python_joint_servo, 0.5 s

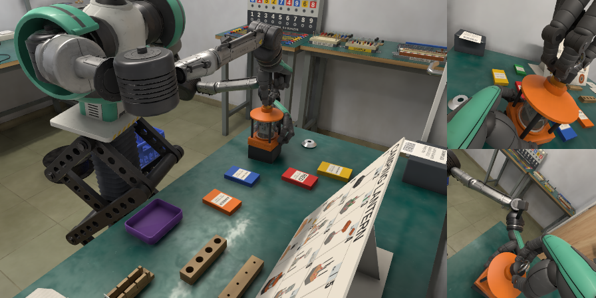R joints 100 26 -89 99 100 -56 -12, 442 87 183, 0 0 -100, 11 99 0, 18, tips 15 31 124, 24 66 125, 5 62 124, -9 40 59, -21 39 53. L joints 7 26 -3 110 80 -66 11, 446 103 60, -23 -82 -53, -96 28 0, 71, tips 15 -5 125, 23 -90 127, 6 -90 125, -10 -43 56, -22 -42 51. Torso joints 237. Base. Camera 615 -797 561, -28 81 -52, 95 32 -1
right.servo_j([1.743, 0.458, -1.545, 1.736, 1.744, -0.976, -0.216])
right.gripper.move(0.018)
right.move_thumb(0.015, 0.031, 0.124)
right.move_index(0.024, 0.066, 0.125)
right.move_middle(0.005, 0.062, 0.124)
right.move_ring(-0.009, 0.040, 0.059)
right.move_little(-0.021, 0.039, 0.053)
left.servo_j([0.114, 0.454, -0.049, 1.912, 1.391, -1.143, 0.197])
left.gripper.move(0.071)
left.move_thumb(0.015, -0.005, 0.125)
left.move_index(0.023, -0.090, 0.127)
left.move_middle(0.006, -0.090, 0.125)
left.move_ring(-0.010, -0.043, 0.056)
left.move_little(-0.022, -0.042, 0.051)
torso.move(0.237)
base.move(0.000, 0.000, 0.000)

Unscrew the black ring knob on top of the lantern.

right.servo_j([1.658, 0.124, -1.416, 1.163, 2.109, -1.603, -1.425])
right.gripper.move(0.003)
right.move_thumb(0.017, 0.055, 0.115)
right.move_index(0.022, 0.050, 0.120)
right.move_middle(0.005, 0.051, 0.119)
right.move_ring(-0.010, 0.041, 0.057)
right.move_little(-0.021, 0.040, 0.052)
left.servo_j([0.116, 0.455, -0.047, 1.914, 1.393, -1.146, 0.200])
left.gripper.move(0.056)
left.move_thumb(0.016, -0.030, 0.123)
left.move_index(0.022, -0.078, 0.127)
left.move_middle(0.006, -0.079, 0.124)
left.move_little(-0.021, -0.041, 0.052)
